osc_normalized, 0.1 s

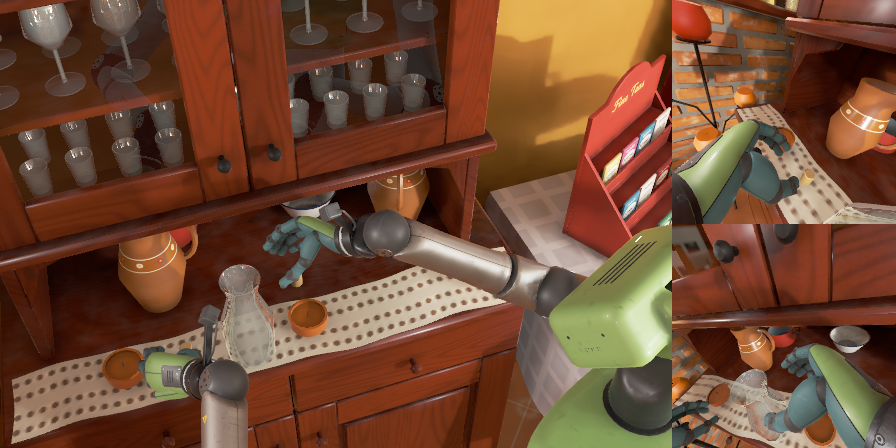R 677 71 216, 26 71 -65, 94 -34 0, 71, tips 15 4 125, 21 90 125, 4 90 125, -12 91 122, -27 92 108. L 699 284 115, 59 -42 -69, -58 -82 0, 39, tips 15 -20 124, 24 -74 125, 6 -74 125, -10 -40 66, -21 -39 60. Camera -146 556 1249, 57 -42 -71, -62 -78 -4

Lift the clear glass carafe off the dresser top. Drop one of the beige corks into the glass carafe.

[0.002, 0.003, -0.002, 0.000, 0.000, 0.000, -0.48, 0.000, 0.000, 0.000, 0.000, 0.000, 0.000, 0.000, 0.000, 0.000, 0.000, 0.000, 0.000, 0.000, 0.000, 0.000, 0.019, 0.002, -0.038, -0.001, 0.007, 0.002, 0.18, 0.000, 0.000, 0.000, 0.000, 0.000, 0.000, 0.000, 0.000, 0.000, 0.000, 0.000, 0.000, 0.000, 0.000, 0.000]
